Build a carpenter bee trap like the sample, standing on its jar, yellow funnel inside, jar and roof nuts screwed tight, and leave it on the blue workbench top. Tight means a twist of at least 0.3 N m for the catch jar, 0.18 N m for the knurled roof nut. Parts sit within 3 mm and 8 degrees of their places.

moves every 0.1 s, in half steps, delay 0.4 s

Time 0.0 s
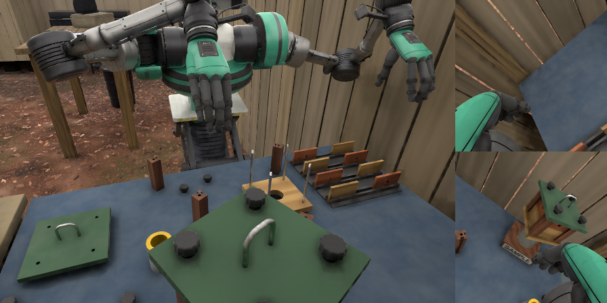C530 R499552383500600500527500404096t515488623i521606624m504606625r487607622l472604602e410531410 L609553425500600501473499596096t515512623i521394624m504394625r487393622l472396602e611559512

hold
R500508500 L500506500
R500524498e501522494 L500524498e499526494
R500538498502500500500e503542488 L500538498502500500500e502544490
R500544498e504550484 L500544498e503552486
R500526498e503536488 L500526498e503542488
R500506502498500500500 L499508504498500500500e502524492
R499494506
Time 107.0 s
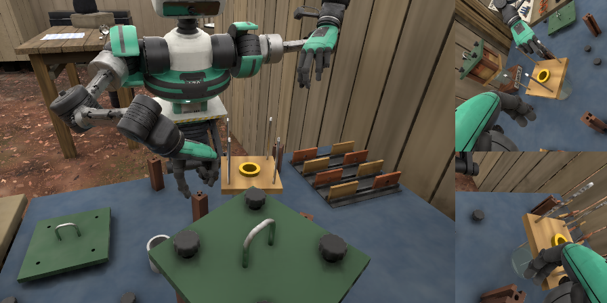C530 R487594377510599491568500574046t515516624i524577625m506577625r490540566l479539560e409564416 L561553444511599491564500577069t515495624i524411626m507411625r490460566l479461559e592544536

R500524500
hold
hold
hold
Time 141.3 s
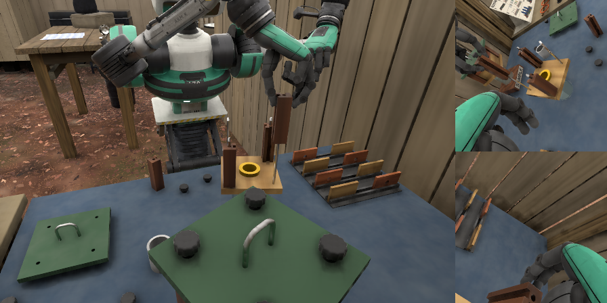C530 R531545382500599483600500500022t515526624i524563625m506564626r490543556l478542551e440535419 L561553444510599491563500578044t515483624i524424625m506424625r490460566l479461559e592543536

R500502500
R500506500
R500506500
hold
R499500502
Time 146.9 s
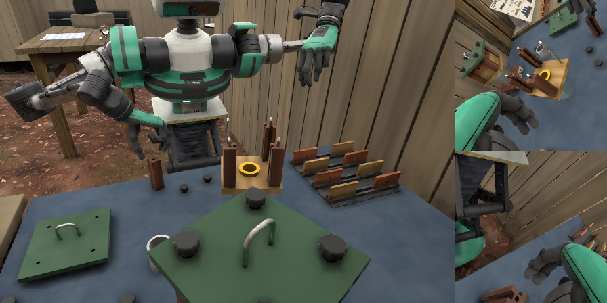C530 R452594415509599490571501570046t515516624i524577625m506577625r490540566l479539560e363568440 L561553444510599491563500578044t515483624i524424625m506424625r490460566l479461559e592544536

R502542501500498500500
R500536500
R500522500
hold
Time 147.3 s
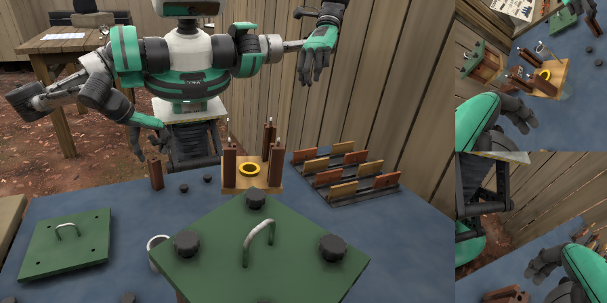C530 R452597416509599490571501571046t515516624i524577625m506577625r490540566l479539560e363569440 L561553444510599491563500578044t515483624i524424625m506424625r490460566l479461559e592544536

hold
hold
Rt500505500i500495500m500496500
hold
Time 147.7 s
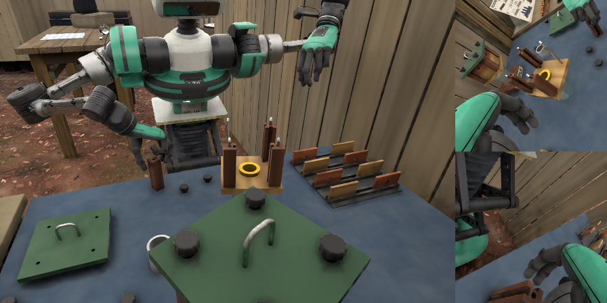C530 R452603415509599490570501571046t515516624i524577625m506577625r490540566l479539560e363571441 L561553444510599491563500578044t515483624i524424625m506424625r490460566l479461559e592544536

Rt500505500i500495500m500496500
Rt500504500i500495500m500496500
Rt500504500i500495500m500496500
Rt500504500i500495500m500496500
Rt500504500i500495500m500496500
Rt500505500i500495500m500496500
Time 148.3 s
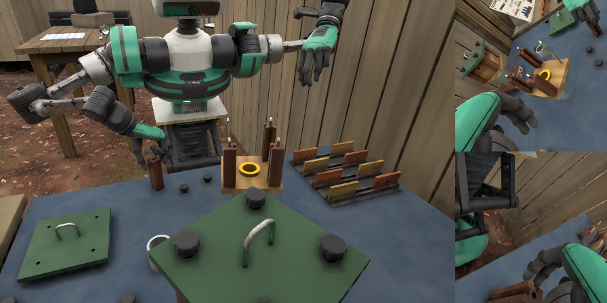C530 R452603415509599490570501571037t515520624i524573625m506573625r490540566l479539560e363571441 L561553444510599491563500578044t515483624i524424625m506424625r490460566l479461559e592544536

Rt500505500i499498500m500496500
Rt500499500i499501500m500496500
Rt500504499i499497500m500499500
Rt501509498i499494499m500498499r500500498l500501498
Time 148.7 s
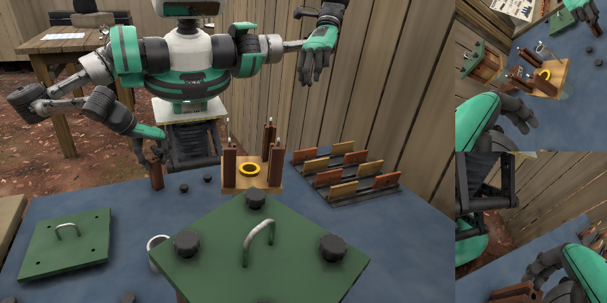C530 R452603415509599490570501571027t515525625i524567625m506568625r490540566l479539560e363571441 L561553444510599491563500578044t515483624i524424625m506424625r490460566l479461559e592544536

Rt501514496i499493498m500497498r500500497l501500497
Rt501513497m500496498l501501497
R500486500t501513497i500493498m500494498r500500497l501501497
R502462501500504500500r500500497
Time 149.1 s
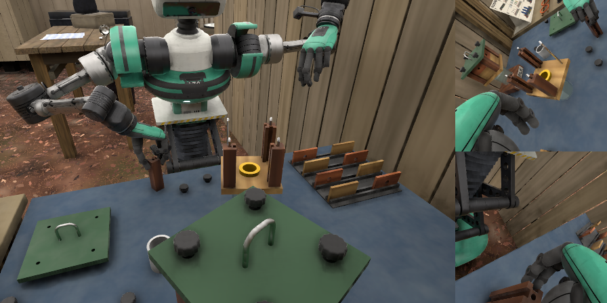C530 R452603415509599490570501571026t515525625i524566626m506566625r490540566l479539560e363571441 L561553444510599491563500578044t515483624i524424625m506424625r490460566l479461559e592544536

R511436499500512500500l500500498e504480489
R522416499500526500500r500500497l500500498
R528404497500534500500
R530402498501538498500r500501497l500501498
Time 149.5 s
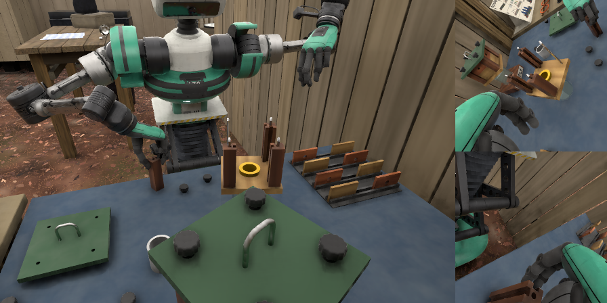C530 R452602415509599490570501571023t515527624i524565626m506566625r490540562l479540556e363570441 L561553444510599491563500578044t515483624i524424625m506424625r490460566l479461559e592544536

R531400496501540498500
R531398496500540500500
R531398496500540500500i498493498r499501499l500501499
R532398498500540500500
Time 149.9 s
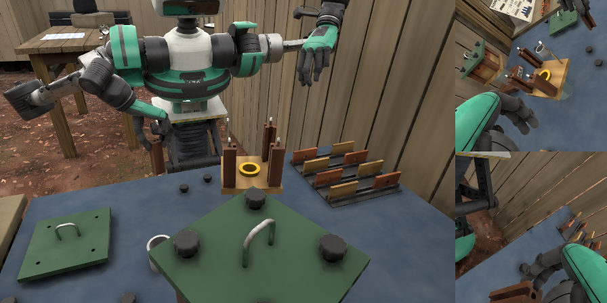C530 R456586415507599489581501559023t515527624i524565626m507566625r491540559l479540553e365566437 L561553444510599491563500578044t515483624i524424625m506424625r490460566l479461559e592543537

R535400497500542500500
R537402496500546500500t502513497r500501499l500500499e551440462
R542414495500550500500
R544436496498554499500
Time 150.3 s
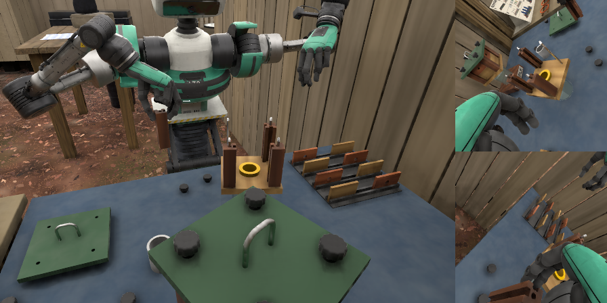C530 R462564414504599487595501533023t515527624i524565625m507566625r490541557l478541552e372561429 L561553444510599491563500578044t515483624i524424625m506424625r490460566l479461559e592543537

R544458496499558497500
R544478494499558497500
R544490494500558500500
R546496494500558500500
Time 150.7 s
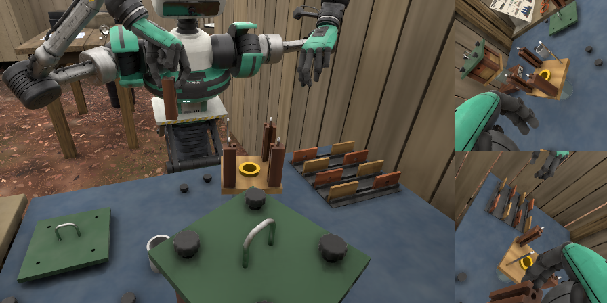C530 R470544413499599487600501499023t515527624i523565625m507566625r490542556l478542551e383549421 L561553444511599491563500578044t515483624i524424625m506424625r490460566l479461559e592543536

R549500493498558499500e555456493
R547500493498560499500e546436503
R546500494500560500500e540420513 Le501502498
R544500496500558500500e544414521
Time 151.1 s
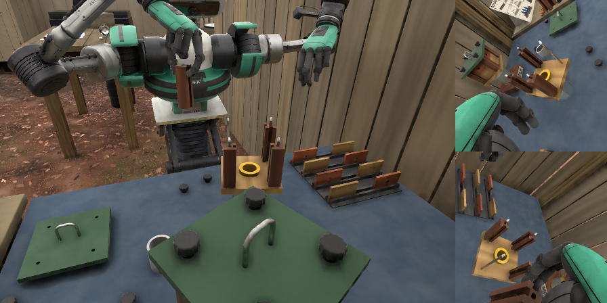C530 R479538411493599488591501458023t516527624i523565625m507566625r490542556l478542551e393540418 L561553444511599491563500578044t515483624i524424625m506424625r490460566l479461559e592543536

R544498494498558499500e547412529
R544498494498558499500e554416535
R544500494501556498500e563424540
R542500495501554498500e568436542
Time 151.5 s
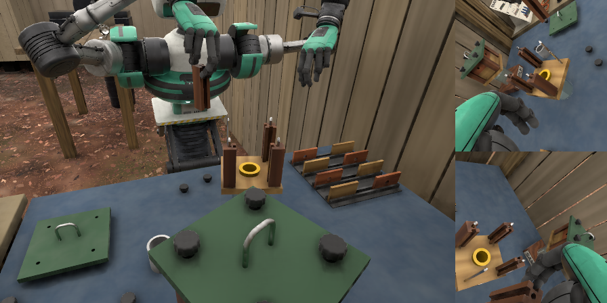C530 R489538410488599492564501423023t516527624i523565625m507566625r490542556l478542551e404527418 L561553444510599491563500578044t515483624i524424625m506424625r490460566l479461559e592544536

R534506494498546499500e559452539
R522516497498530499500e539466530
R511516497500514500500e518482516
R503506499
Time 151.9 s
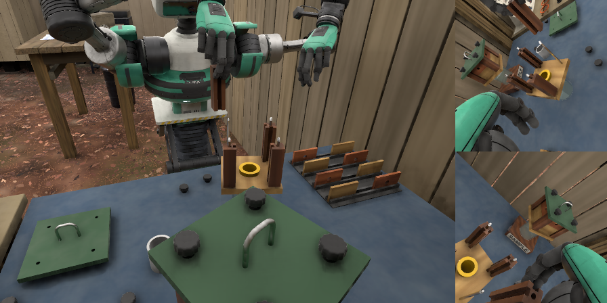C530 R499538408486599497526501404023t516527624i523565625m507566625r490542556l478542551e416509425 L561553444510599491563500578044t515483624i524424625m506424625r490460566l479461559e592543536

hold
hold
hold
R498504499
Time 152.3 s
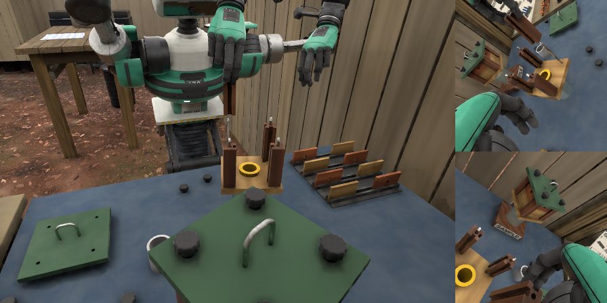C530 R504541407486599500502501400023t516527624i523565625m507566625r490542556l478542551e425502431 L561553444510599491563500578044t515483624i524424625m506424625r490460566l479461559e592543536

R496508499500502500500
R496506499
hold
hold
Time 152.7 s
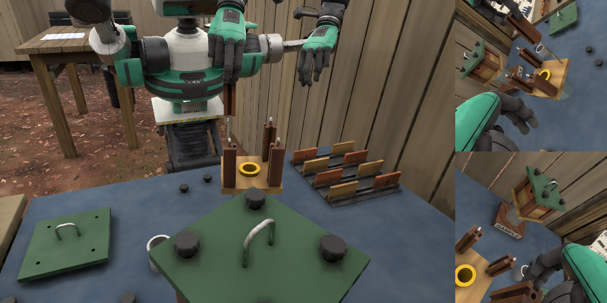C530 R504541407486599500502501400023t516527624i523565625m507566625r490542556l478542551e425502431 L561553444510599491563500578044t515483624i524424625m506424625r490460566l479461559e592543536

hold
R498500499
R498500499499500502500
R498502499
R500506500t500512497i500493498r500501500
R500510500
R500512500
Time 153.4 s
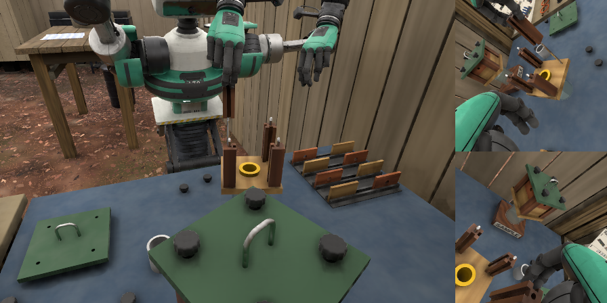C530 R504542407486599501501501400023t516527624i523565625m507566625r490542556l478542551e424502430 L561553444510599491563500578044t515483624i524424625m506424625r490460566l479461559e592543537

R500512500
R500510500
R500508500
hold
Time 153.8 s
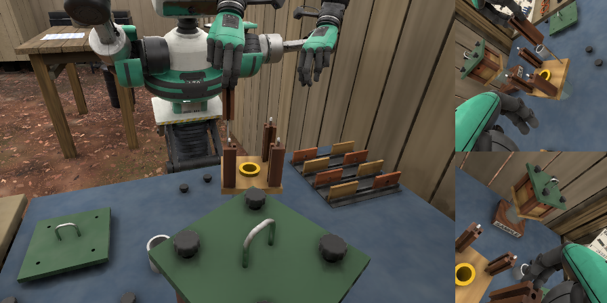C530 R504544407485599500501501400023t515527624i524565625m507566625r490543556l478542551e424502430 L561553444510599491563500578044t515483624i524424625m506424625r490460566l479461559e592543537

hold
hold
R499520502
R499542502500502500500
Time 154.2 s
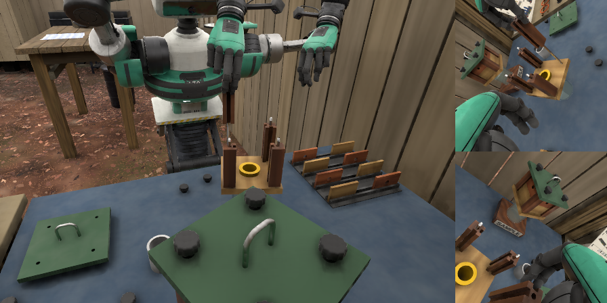C530 R504546407485599500501501400023t515527624i524565625m507566625r490543556l478542551e424503429 L561553444510599491563500578044t515483624i524424625m506424625r490460566l479461559e592543536

R500552500t502513497
R500552500500502500500e503512492
R500554500e503512492
R500552500500502500500e505514491
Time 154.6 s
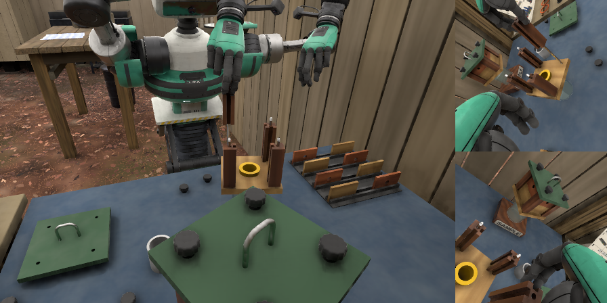C530 R504548407485599500501501400023t515527624i524565625m507566625r490543556l478542551e424504429 L561553444510599491563500578044t515483624i524424625m506424625r490460566l479461559e592543536

R500552500499502502500
R499552502499502502500
R500548500
R500542500500502500500
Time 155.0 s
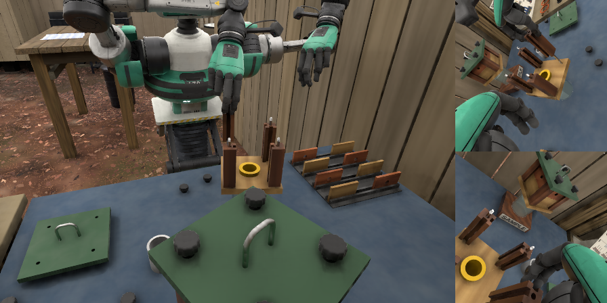C530 R504559407485599501500500400023t515527624i524565625m507566625r490543556l478542551e425507427 L561553444510599491563500578044t515483624i524424625m506424625r490460566l479461559e592543536

R500524500
R499508502
hold
hold
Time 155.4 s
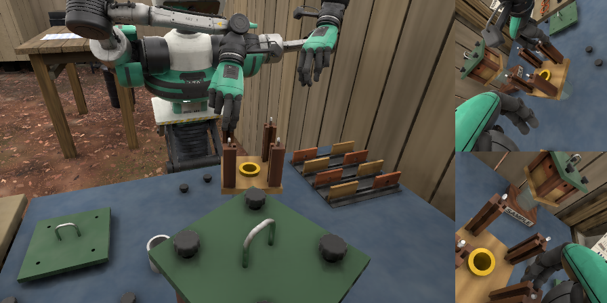C530 R504570407484599500498500400023t515527624i524565625m507566625r490543556l478542551e426511425 L561553444510599491563500578044t515483624i524424625m506424625r490460566l479461559e592543536

Rt501510498i499495499m499496499 Lt500497500i500503500m500502500
Rt500503500i500498500m500499500 Lt500491500i500505500m500508500
Rt500499500i500501500m500501500 Lt500495500i500505500m500504500
R500496500t500499500i500501500 L501502498500498500500t500495500i500505500m500504500
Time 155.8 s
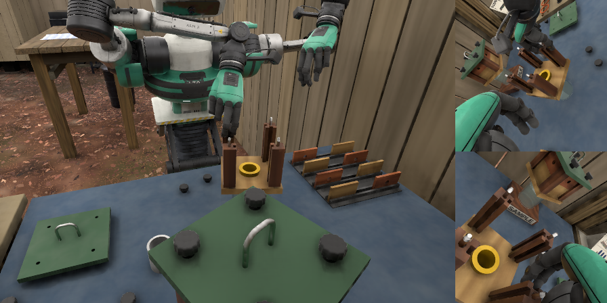C530 R504573407484599500498500400023t515527624i524565625m507566625r490543556l478542551e427512424 L561553444510599491563500578044t515483624i524424625m506424625r490460566l479461559e592543536

R500474500t500498500i500502500m500502500 L508520482500488500500t500496500i500505500m500504500
R498448499t500498500i500502500m500503500e492478512 L518540466499476497500i499502500m500502500
R488432498498494499500t500495500i500506500m500506500r500499501l500499501e477472513 L527560450499464497500t500499500i500502500m500501500
R471432499498486499500t500493500i500509500m500508500r500500503e456474511 L531572439499456497500t500498500i500502500m500501500
R438454496500470500500r500499505l501498505 L533578433497454497500t501494498i500504499m500503499r500500499l500500499
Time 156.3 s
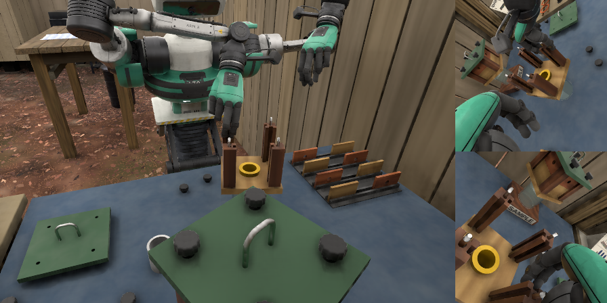C530 R504573407484599500498500400027t515525625i524566626m507567625r490543556l478542551e427512424 L561553444510599491563500578032t515477624i524430625m506429625r490460566l479461559e592543536

R408478492503454499500i499504500r500497505l501499504 L534580431497452495500t500498500i500501500m500501500r500499500l500500501
R392488489501446498500r500498505l501498504 L532580429499452496500t500501500i500499500
R389490490500446500500r500499504l500499504e344542517 L532580429499452496500m500500501r500500501l500500501
R393492492500446500500l500500504e347552535 L534582429497452495500
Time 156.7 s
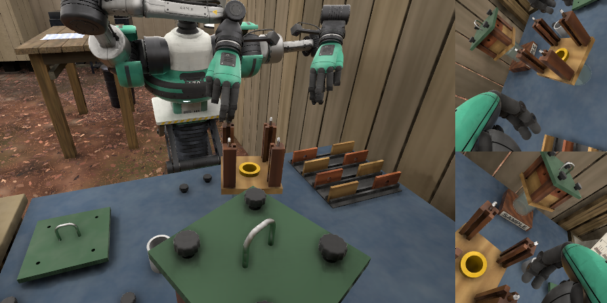C530 R501561407484599499503499400037t515520625i524572626m507573625r490543557l478541551e422507426 L566565434513599494542500591026t515474625i524433626m506432625r490460566l479461559e593543534

R395490492500446500500r500500502 L537580432497452495500
R393490491502448501500r500500502 L534578436499454496500e495492422
R392490489502448501500 L531574441499458496500e490494423
R392492489502446501500 L520564460497472495500
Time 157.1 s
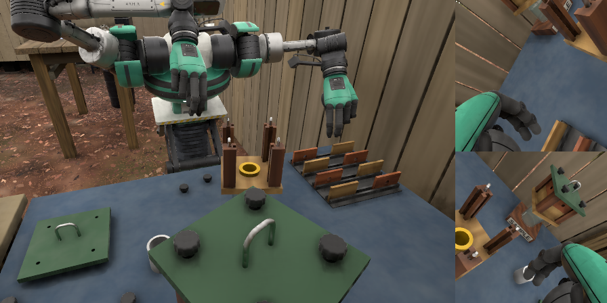C530 R480557405486599494539499408044t515517625i524576626m507576625r490540563l479539557e391513428 L574582419517598500508499600024t515472624i524434625m506433625r490459566l479461560e594542524

R393492491500446500500 L508554482499488497500
R397488493500448500500 L504528495498496499500
R401490492502452501500 L502510501
R420492492502460501500
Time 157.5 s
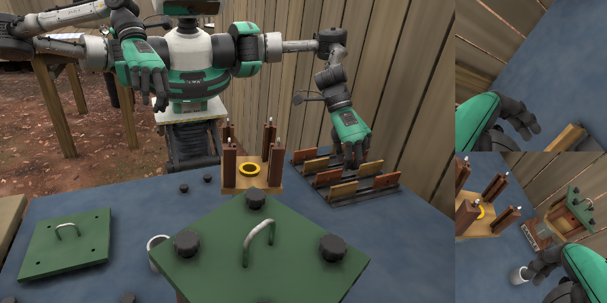C530 R457555403490599489571500430044t515517625i523576626m507576625r490540566l478539559e363528440 L581599406519598506475499597024t515473624i524433625m506434625r490460566l478461560e592540507

R443496494502470501500
R470496494501484503500
R491498497
hold
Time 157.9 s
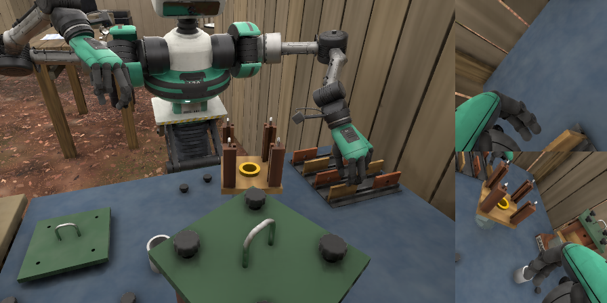C530 R435553402495599486592499461044t515517625i523576626m507576625r490540566l478539560e350541455 L582606403520598507470500595024t515473624i524433625m506434625r490460566l478461560e592542504

R499500502500500500500
hold
hold
L500516500500498500500
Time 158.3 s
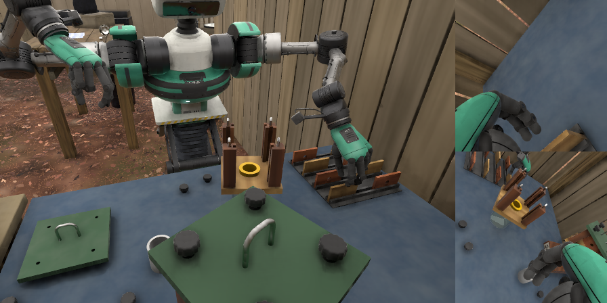C530 R428553401497599486597500475044t515517625i523576626m507576625r490540566l478539560e348544458 L582606403520598506470500595024t515473624i524433625m506434625r490460566l478461560e592542504

L499534502500496500500
L499540502500496500500
L500532500
L500518500
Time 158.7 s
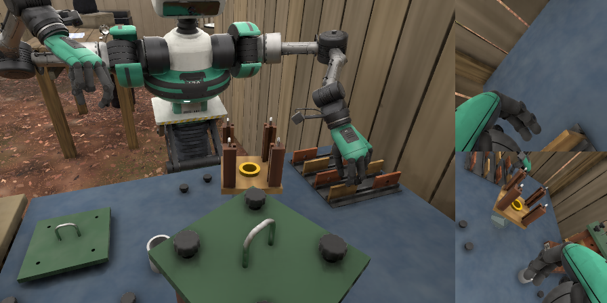C530 R428553401497599486597500475044t515517625i523576626m507576625r490540566l478539560e348544458 L582606403520598506470500595024t515473624i524433625m506434625r490460566l478461560e592542504

L500506500
hold
hold
Lt500498500i500502500m500503500
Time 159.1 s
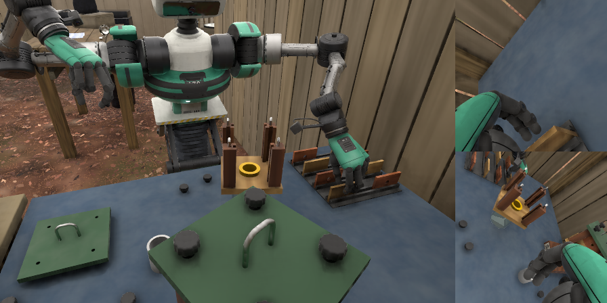C530 R428553401497599486597500475044t515517625i523576626m507576625r490540566l478539560e348544458 L582613403520598507468500595024t515473624i524433625m506434625r490460566l478461560e592544502

Lt500495500i500505500m500505500
Lm500505500
Lt500496500i500505500m500506500
Lt500496500i500505500m500506500
Li500505500m500506500
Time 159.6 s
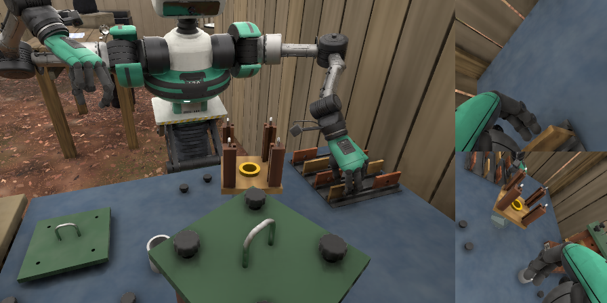C530 R428553401497599486597500475044t515517625i523576626m507576625r490540566l478539560e348544458 L582614403520598507468500595023t515472624i524434625m506434625r490460566l478461560e592544502

Lt500496500i500505500m500506500
Lt500496500i500505500m500506500
Lt500501500i500505500m500501499
L499500502t500497499i500501499m500503498
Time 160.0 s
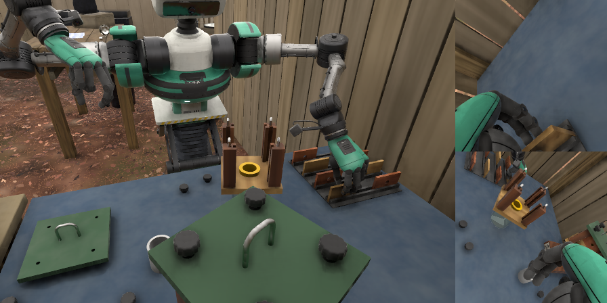C530 R428553401497599486597500475044t515517625i523576626m507576625r490540566l478539560e348544458 L582614403520598507468500595011t515467624i524440625m506442626r490460566l478461560e592544502

Lt500492498i499502499m499504498r500500498l501500499
Lt501487496i499503498m499506498r500500497l501500497
L500496500t501486495i499504498m499506497r500500497
L500476500t501487496i499505498m500507497r500500497l501500497
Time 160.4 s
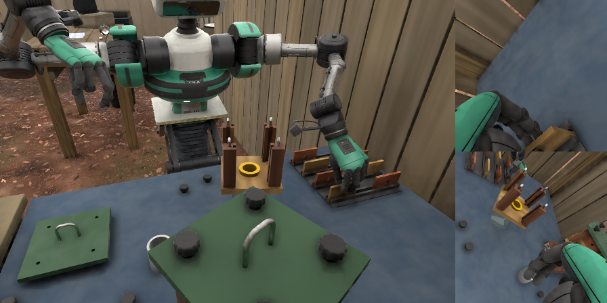C530 R428553401497599486597500475044t515517625i523576626m507576625r490540566l478539560e348544458 L582614403520598507468500595005t515466625i524446626m507446626r490460566l478461560e592544502

L497452501r500500497l501500497e500480506
L488434504r500500497
L477426507500502500500r500500497l500500498
R500500500 L467418510500504500500
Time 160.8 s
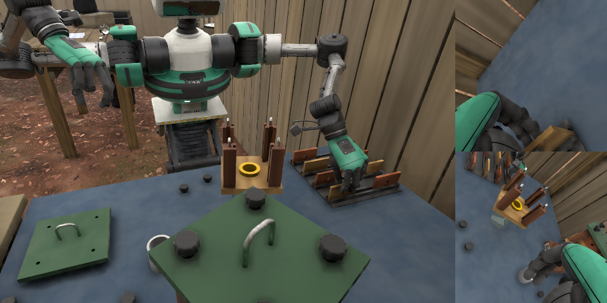C530 R428553401497599486597500475044t515517625i523576626m507576625r490540566l478539560e348544458 L582614403520598507468500595004t515464624i524445625m506446626r490460564l479461558e592544502

L460412512500506500500r500499497l500500498
L455410514502506501500
Re501500498 L453410516502504501500e494468498
L451408513500504500500m499508496r499499499l500499499e491462495
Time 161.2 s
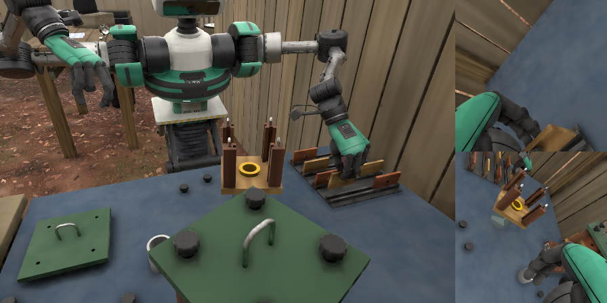C530 R428553401497599486597500475044t515517625i523576626m507576625r490540566l478539560e348544458 L579602404520598506468500595003t515464624i524445625m507446626r490460560l479461555e592540504

L451408513500506500500
L451408513502506501500
L452410511502506501500r500499499l500499499
L445416500
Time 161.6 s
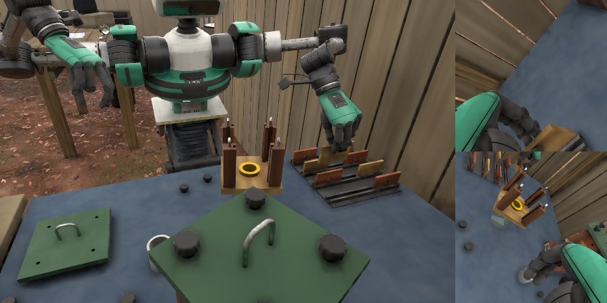C530 R428553401497599486597500475044t515517625i523576626m507576625r490540566l478539560e348544458 L570583407520598506472500596003t515464624i524445625m507446626r490459558l479461553e591535505

L436424489500506500500
L427440473500510500500e468456451
L422458457502514501500e460456442
L420478444500514500500
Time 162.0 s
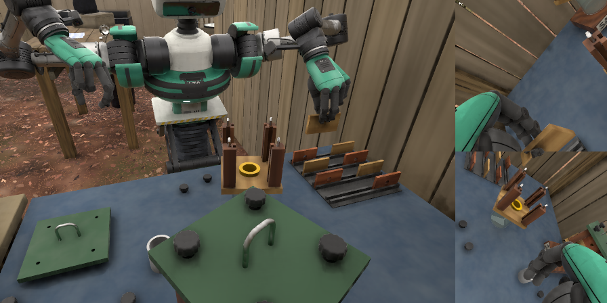C530 R428553401497599486597500475044t515517625i523576626m507576625r490540566l478539560e348544458 L560563410520598505476500597003t515464624i524445625m507446626r490458557l478460552e589528504

L420492437500512500500
L420500435500512500500
L422500436498514499500
L427502440498514499500e447490444
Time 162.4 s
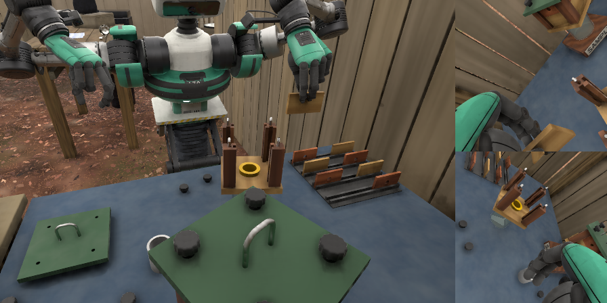C530 R428553401497599486597500475044t515517625i523576626m507576625r490540566l478539560e348544458 L545550405520598504482500598003t515464624i524445625m507446626r490458556l478459551e582519493

L436504445497514501500
L451512458
L467518472
L486512485
